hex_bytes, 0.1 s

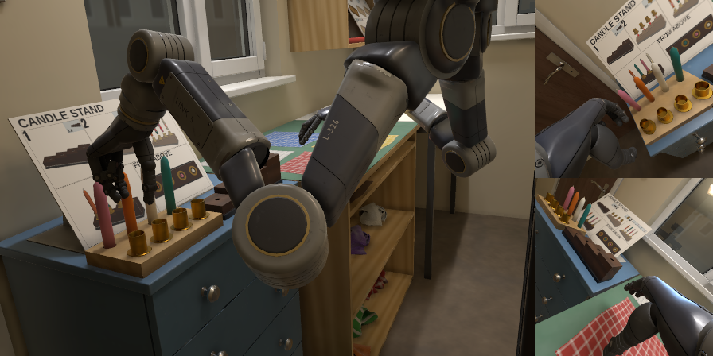R 134 279 1206, -31 95 0, -95 -31 1, 96, tips 15 -12 123, 21 106 124, 4 106 125, -13 107 122, -28 104 102. L -233 212 672, 0 100 0, 87 0 -48, 46, tips 15 -16 124, 24 -77 125, 7 -77 125, -10 -40 66, -21 -39 59. Base. Camera 1121, -2 29 96, 100 8 0

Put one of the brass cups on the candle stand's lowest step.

8008008008008008000008008008008008008008008008008008008008008008008297D2845800800800851800800800800800800800800800800800800800800800800800800
